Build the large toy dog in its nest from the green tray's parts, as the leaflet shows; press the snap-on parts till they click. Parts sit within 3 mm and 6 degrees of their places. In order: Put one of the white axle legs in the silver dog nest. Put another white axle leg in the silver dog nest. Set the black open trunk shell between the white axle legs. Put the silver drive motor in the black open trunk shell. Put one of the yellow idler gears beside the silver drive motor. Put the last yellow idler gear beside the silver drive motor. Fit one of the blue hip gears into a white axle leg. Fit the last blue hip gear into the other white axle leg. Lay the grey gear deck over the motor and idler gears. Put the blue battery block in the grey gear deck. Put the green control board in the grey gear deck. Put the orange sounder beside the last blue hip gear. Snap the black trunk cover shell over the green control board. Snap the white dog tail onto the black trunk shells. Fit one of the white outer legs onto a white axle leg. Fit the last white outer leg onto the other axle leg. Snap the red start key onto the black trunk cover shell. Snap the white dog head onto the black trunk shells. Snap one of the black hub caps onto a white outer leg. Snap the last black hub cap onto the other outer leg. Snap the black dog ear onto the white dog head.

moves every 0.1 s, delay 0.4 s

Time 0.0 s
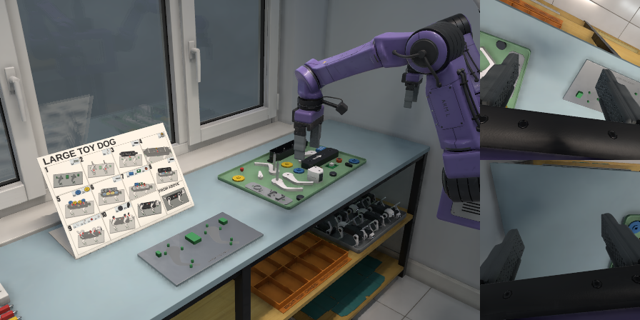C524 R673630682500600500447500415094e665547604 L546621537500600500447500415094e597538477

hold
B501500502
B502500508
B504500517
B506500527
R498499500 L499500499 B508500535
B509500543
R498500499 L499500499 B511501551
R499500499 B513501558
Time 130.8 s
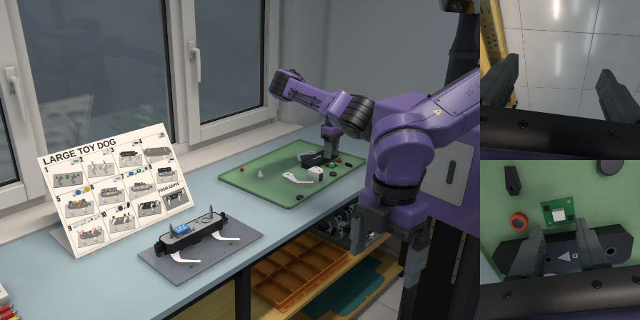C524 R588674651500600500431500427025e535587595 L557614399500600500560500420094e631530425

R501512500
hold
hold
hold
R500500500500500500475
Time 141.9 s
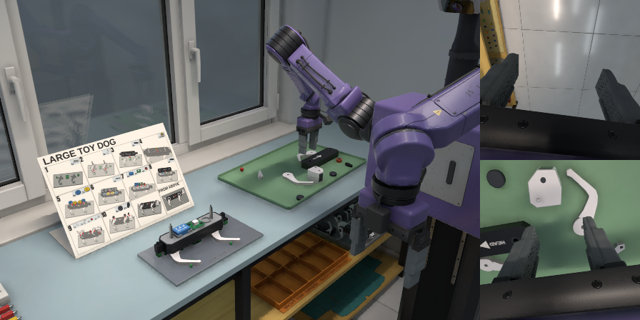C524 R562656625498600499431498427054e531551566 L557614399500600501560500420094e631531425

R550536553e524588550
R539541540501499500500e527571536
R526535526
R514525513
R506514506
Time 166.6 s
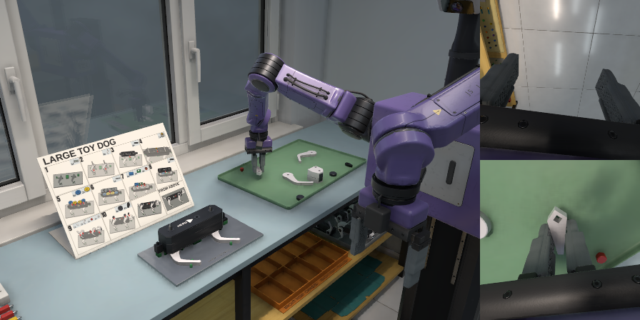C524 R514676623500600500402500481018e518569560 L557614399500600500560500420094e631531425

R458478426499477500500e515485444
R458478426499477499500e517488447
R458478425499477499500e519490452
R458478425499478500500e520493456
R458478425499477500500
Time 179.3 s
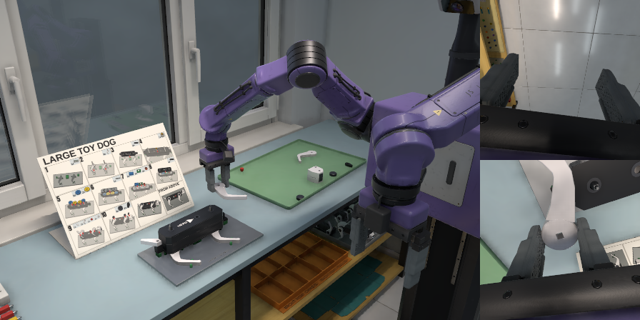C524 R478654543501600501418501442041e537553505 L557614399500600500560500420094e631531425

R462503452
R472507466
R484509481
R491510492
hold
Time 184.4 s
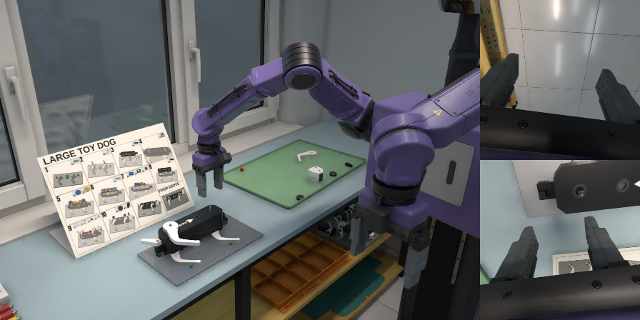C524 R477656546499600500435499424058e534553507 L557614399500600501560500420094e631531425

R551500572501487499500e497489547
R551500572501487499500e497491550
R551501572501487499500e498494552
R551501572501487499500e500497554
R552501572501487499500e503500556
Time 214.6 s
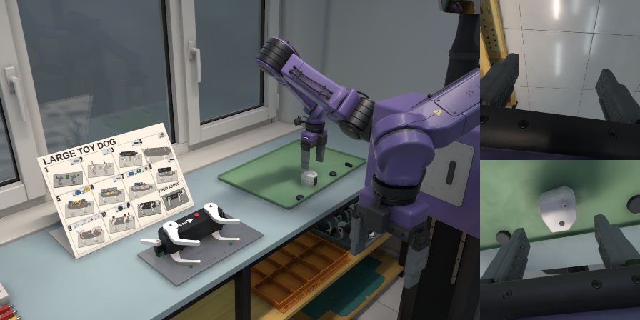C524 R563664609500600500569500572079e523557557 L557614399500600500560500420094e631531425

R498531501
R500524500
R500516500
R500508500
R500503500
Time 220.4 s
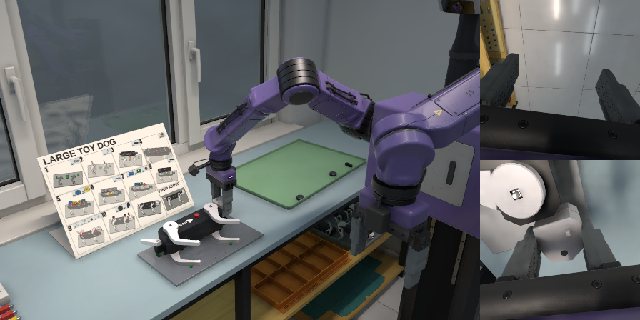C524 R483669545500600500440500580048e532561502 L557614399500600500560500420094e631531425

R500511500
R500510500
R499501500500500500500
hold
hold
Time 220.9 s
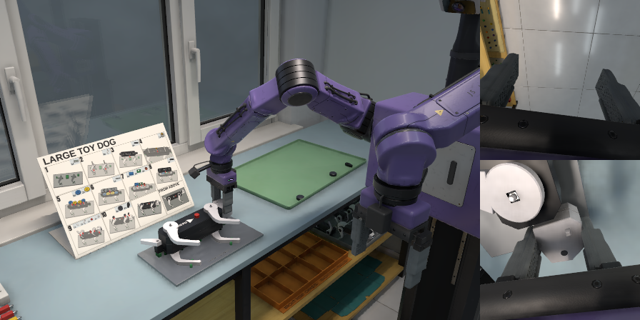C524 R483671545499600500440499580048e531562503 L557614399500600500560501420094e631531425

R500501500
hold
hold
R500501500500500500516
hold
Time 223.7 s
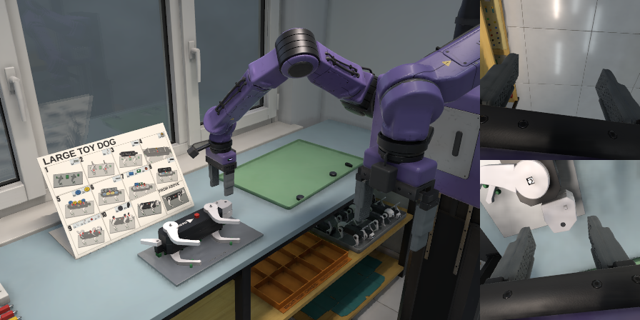C524 R483655545499600500439499580064e531545503 L557597399500600500560500420094e631513425

R577503544500494499500e497482528
R579509545500494499500e488489538
R579531545500494499500e469508555
R579552545500495499500e451536568
R577557544501495499500e448556570
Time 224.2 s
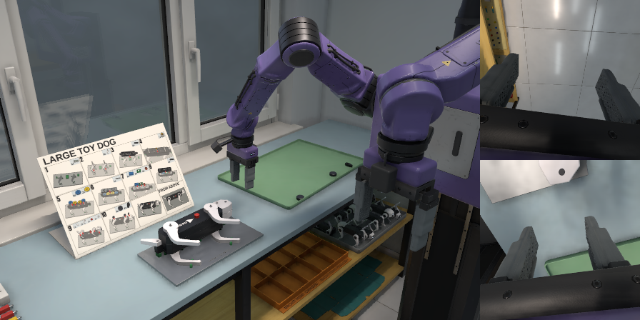C524 R502655556499600500436499577058e532538507 L557597399500600500560500420094e631513425

R571546542501495499500e459561563
R556522533
R539503523501497500500
R521496511
R509500505
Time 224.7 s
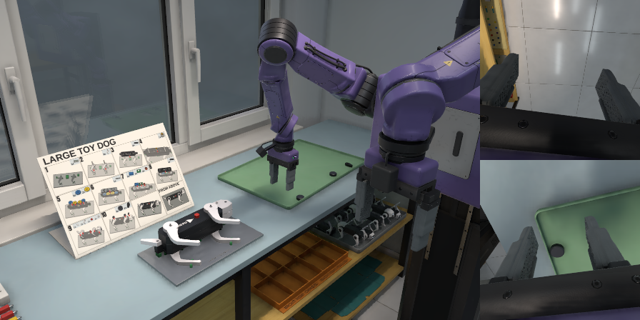C524 R535669574500600499430501572058e519545530 L557596399500600501560501420094e631513425

hold
hold
hold
hold
hold
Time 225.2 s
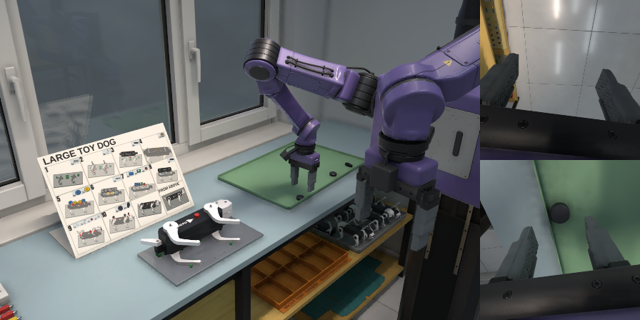C524 R551674584500600500427500569058e513556543 L557597399500600500560500420094e631513425

hold
R498502498500500500475
R496505496500499500500
R495510495
R496514496
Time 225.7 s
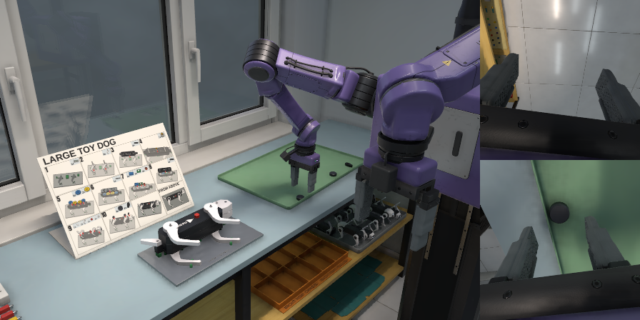C524 R551674584500600500427500569058e513557543 L557597399500600500560500420094e631513425

R497514497
R499510499
hold
R500502500
hold
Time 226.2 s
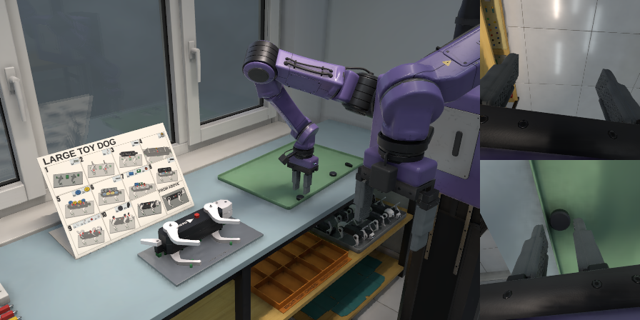C524 R550677582500600500427500568033e512558543 L557597399500600500560500420094e631513425

hold
hold
hold
R501502500
R501504500
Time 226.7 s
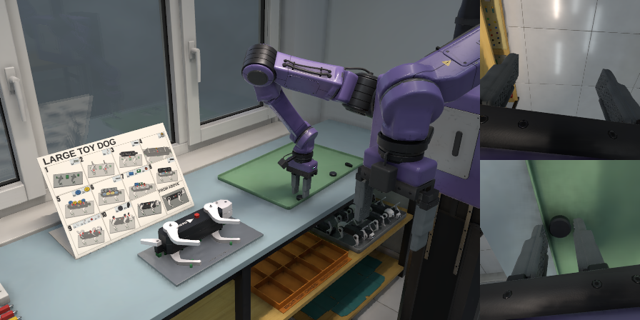C524 R549680582500600500427500568033e512560545 L557597399500600500560500420094e631513425

R501505500
R501506500
R500507500
R500500500
hold
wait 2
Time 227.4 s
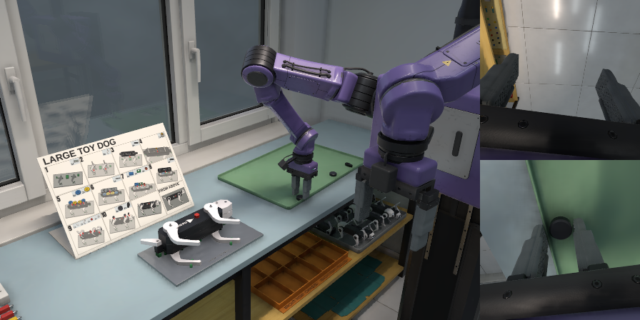C524 R550681582500600500427500568033e512561545 L557597399500600500560500420094e631513425

hold
hold
R500499500
R500498500
hold
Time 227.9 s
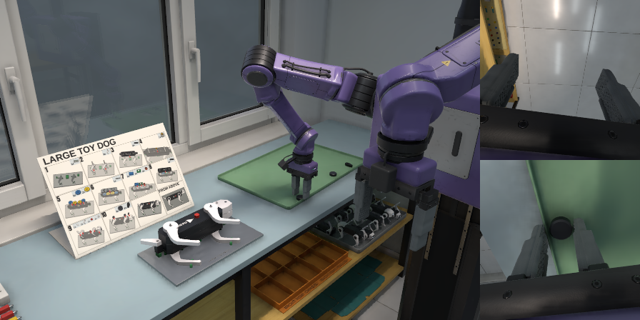C524 R550681582500600500427500568033e512561545 L557597399500600500560500420094e631513425

hold
hold
R500499500
R500495500
R500491500
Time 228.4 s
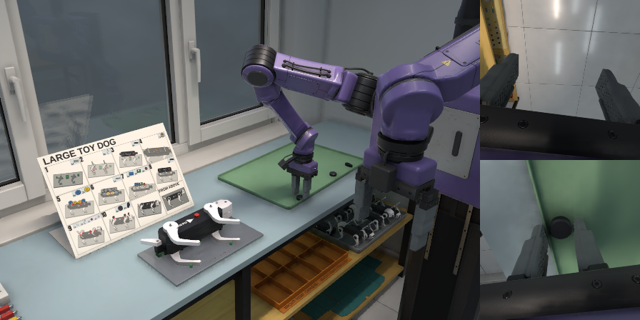C524 R550681582500600500427500568033e512561545 L557597399500600500560500420094e631513425

R500489500
R501488500500500500525
R503485503
R505483506
hold
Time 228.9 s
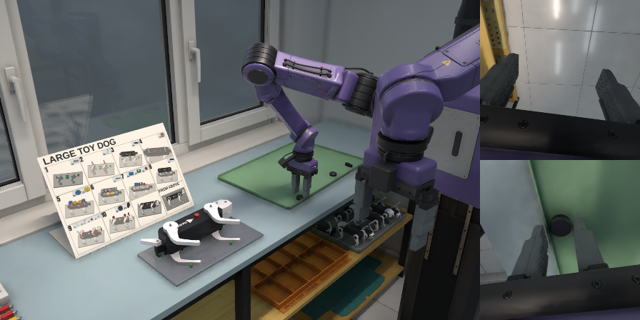C524 R550679582500600500427500568033e512559545 L557597399500600500560500420094e631513425

R503498503
R501503501
hold
hold
hold
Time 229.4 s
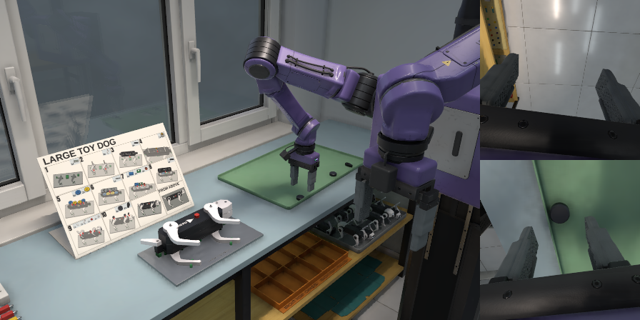C524 R551673584500600500427500568058e513555543 L557597399500600500560500420094e631513425

hold
R500503500500498500500
R499506500500494500500
R499506500500484500500
R498503500500474500500
R498499500500463500500e495515477
R497498500500456500500
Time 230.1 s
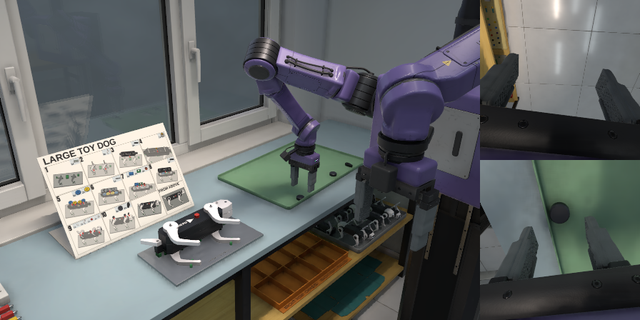C524 R551674584500600500426500568058e513556544 L557597399500600500560500420094e631513425

R497497499500451500500
R497498499500450500500e498521472
R497497500500449500500
R497498500500450500500
R497497500500450500500e502523475
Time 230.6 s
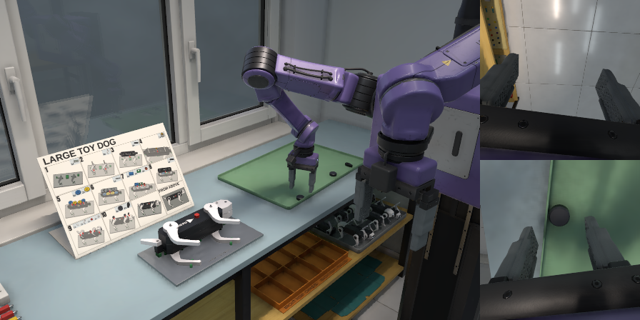C524 R550675584500600500406500534058e511562538 L557597399500600500560500420094e631513425

R497497500500453500500
R498495500500461500500
R498494500500471500500
R499498500500482500500
R500503500
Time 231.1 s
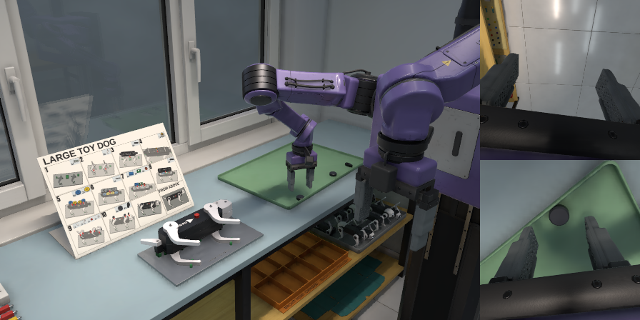C524 R549674584500600500408500461058e511570527 L557597399500600500560500420094e631513425

R500505500
hold
hold
hold
R501503499500500500479e500504498
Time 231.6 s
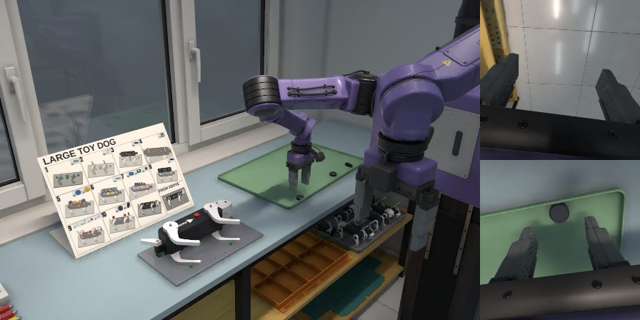C524 R548673584500600500431500427058e512575521 L557597399500600500560500420094e631513425

R501508498e500507500
R502517498e499513504
R502524498e498516507 Le501501500
R502523499e499517508
R500517499
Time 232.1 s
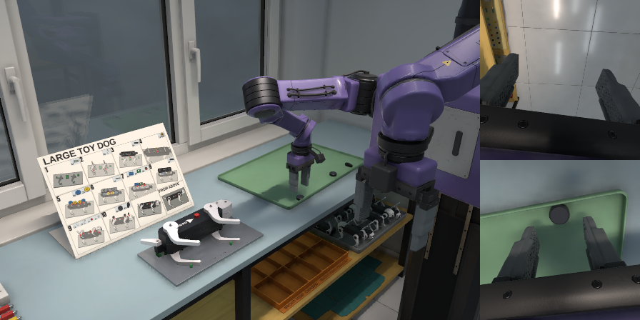C524 R548675583500600500431500427039e512576521 L557597399500600500560500420094e631513425

R500509500
hold
hold
R500500500500500500463
hold
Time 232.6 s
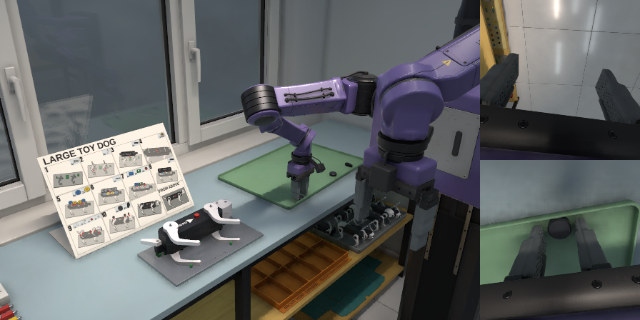C524 R549683583500600500431500427037e511582523 L557596399500600500560500420094e631513425

hold
hold
hold
hold
R500494500
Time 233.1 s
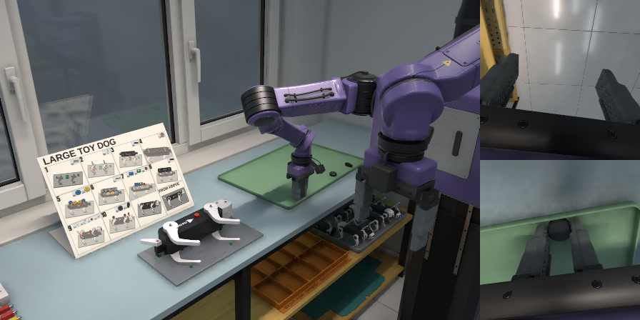C524 R549683583500600500431500427027e511582523 L557597399500600500560500420094e631513425

R500488500
R499479499
R496474496
R486478489
R474483480e513473468
R458481468e524465454
R446472458499501500500e535454446
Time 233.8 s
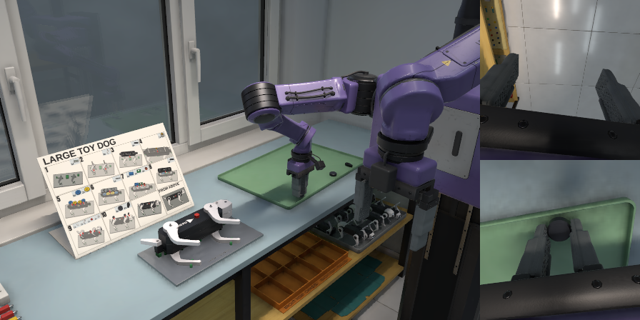C524 R548679583500600500432500427027e512580522 L557597399500600500560500420094e631513425

R437460451e547446444
R435453449e553448451
R434456449e550451466
R434465449500501500500e540452487
R433479449e524460503
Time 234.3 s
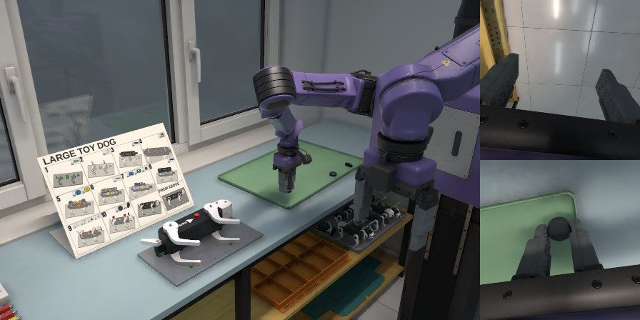C524 R533669571500600500431500428027e519566507 L557597399500600500560500420094e631513425

R432489449e511472510
R431496449
R432498449500501501500
R433499448
R434500448e488523495
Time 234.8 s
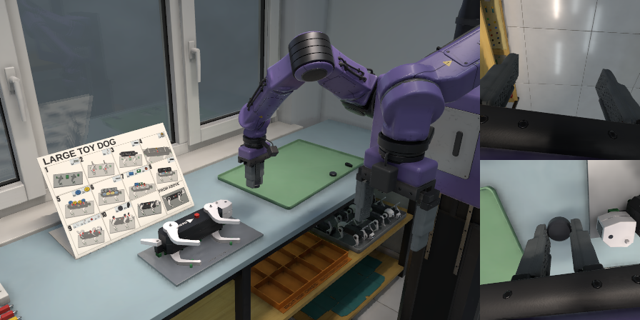C524 R506654550501600500430500428027e537545495 L557597399500600500560500420094e631513425

R433500448e485527497
R434501449e480531501
R436501451e478531507
R441501455499501501500e476532511
R454504465
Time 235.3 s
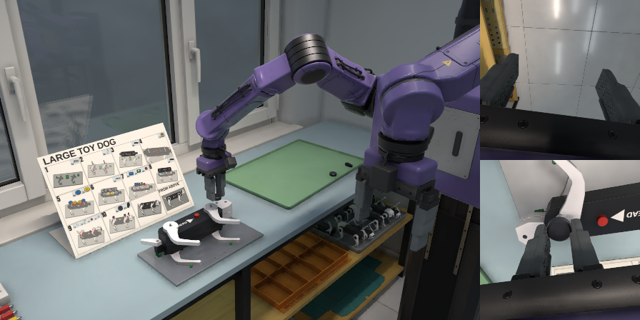C524 R477653528500600501430501429027e536547495 L557597399500600500560500420094e631513425

R468508476
R482511487
R492512494
R498509499
hold
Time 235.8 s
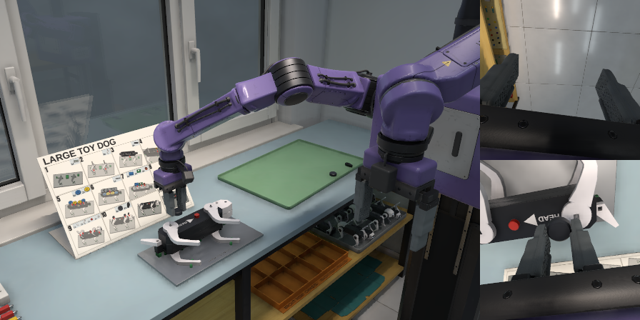C524 R452653509500600501429500429027e527560498 L557597399500600500560500420094e631513425

hold
hold
hold
R498496502
R497492504
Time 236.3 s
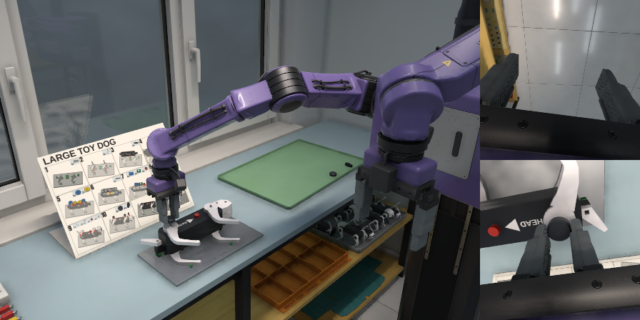C524 R449657507499600500429500430027e524565500 L557597399500600500560500420094e631513425

R494495506
R494501506
R496509505
R498512502
R499509501500501500500
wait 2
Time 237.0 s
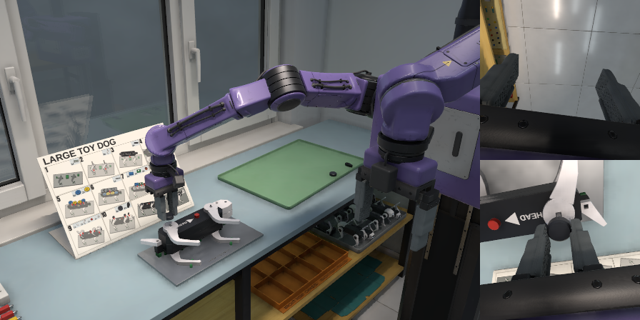C524 R447656508500600500429500430027e523565501 L557597399500600500560500420094e631513425

hold
hold
R501500499498500497500
R502500498495500494500
R503500497489500488500
R504500496484500484500
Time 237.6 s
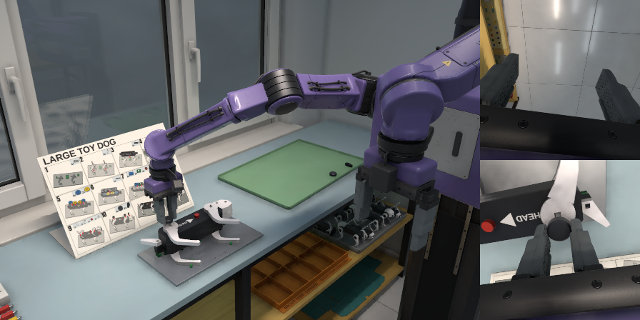C524 R447659509500600500428500430027e522567502 L557597399500600500560500420094e631513425

R504499496481500482500
R504498497482500483500
R503499499487500488500
R502501499492500493500
R501502499
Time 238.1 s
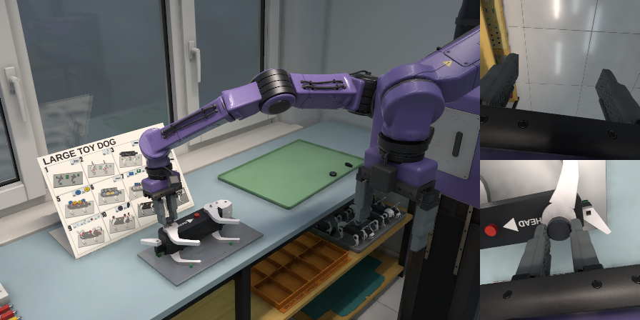C524 R448659508511599490429501430027e517569509 L557597399500600501560500420094e631513425

R500503499
R500504500
R500506500
R500507500
R501508500
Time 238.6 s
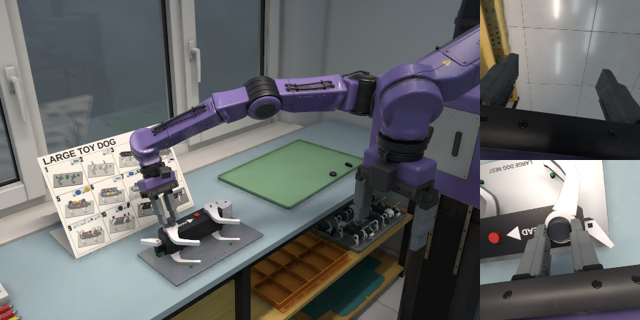C524 R449659507527593473429500430027e512577522 L557597399500600500560500420094e631513425

R501507500
R500508500
R500510501
R499501500
R500501500
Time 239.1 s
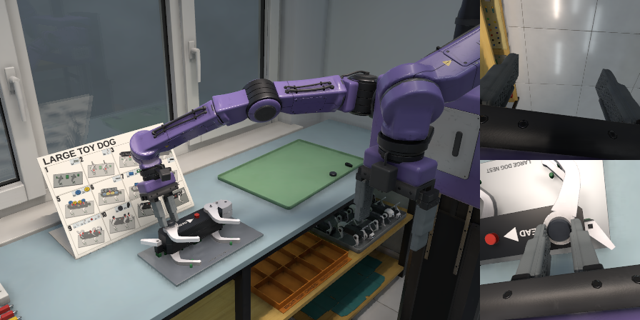C524 R449661507527592473429500430027e511579523 L557596399500600500560500420094e631513425

hold
hold
hold
hold
hold
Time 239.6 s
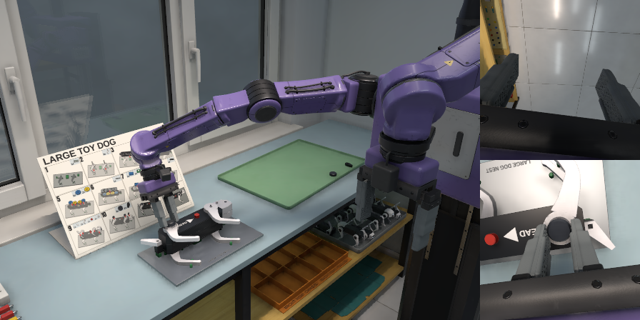C524 R449661507527592473429500430027e511579523 L557597399500600500560500420094e631514425

hold
R500500500
R500499500
hold
hold
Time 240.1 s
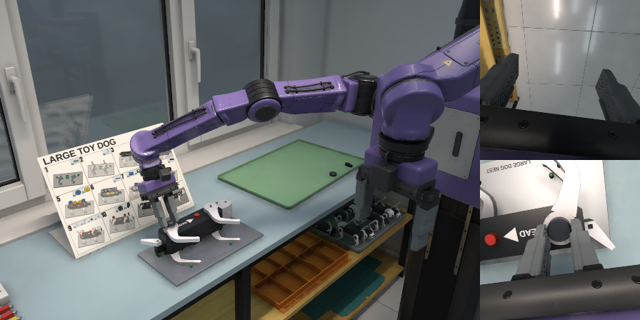C524 R449661507527592473429500430027e511579523 L557597399500600500560500420094e631513425

R501502500
R501504500
R501506500
R501507500
R501509500
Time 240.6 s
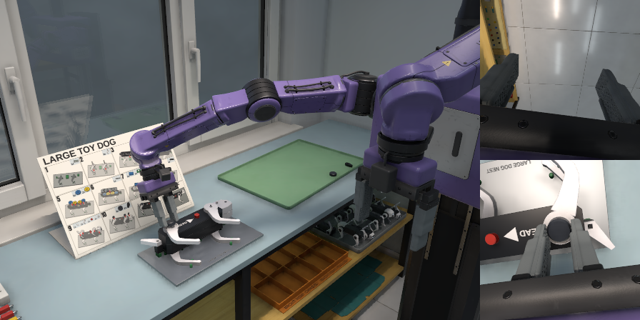C524 R449661507527592473429500430027e511578523 L557597399500600500560500420094e631513425

R501511500
R500501500
hold
hold
hold
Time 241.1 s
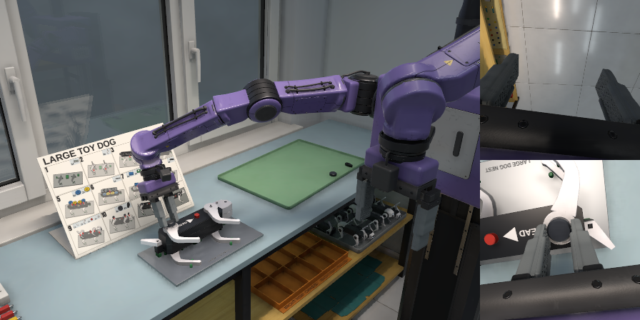C524 R449661507526593473429500430027e511579523 L557596399500600500560500420094e631513425

hold
hold
hold
R501502500501500500500
R501501499502500501500
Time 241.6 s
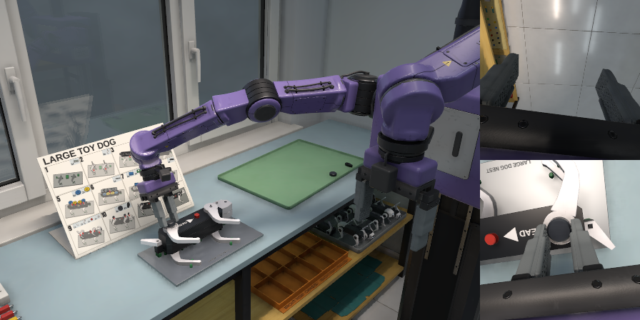C524 R449661507527592473429500430027e511578523 L557597399500600500560500420094e631514425

R501501499503500503500
R501502500504500504500
R501502500505500505500
R501502500506500505500
R500502500506500505500
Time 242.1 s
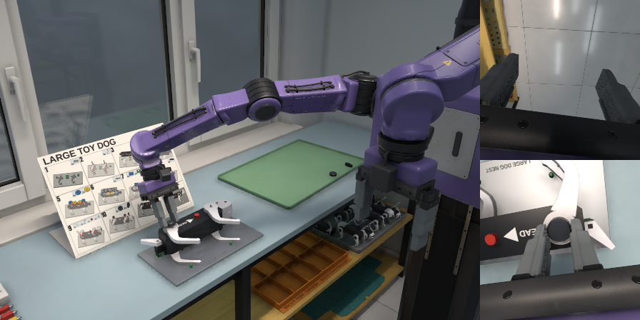C524 R449661507526593474429500430027e512578522 L557596399500600500560500420094e631513425

R500502500506500505500
R500502500505500505500
hold
hold
hold
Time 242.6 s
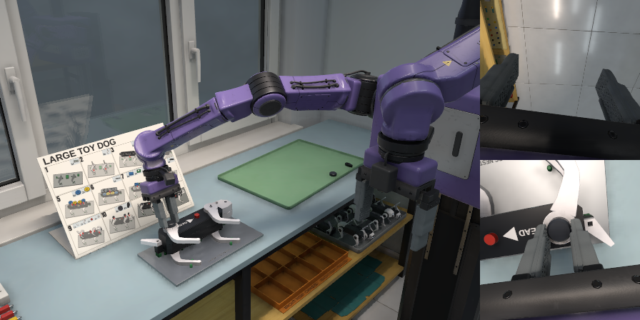C524 R449661507519596481429500430027e514573517 L557597399500600500560500420094e631513425

hold
R500501500500500500514
R500501500500500500512
hold
hold
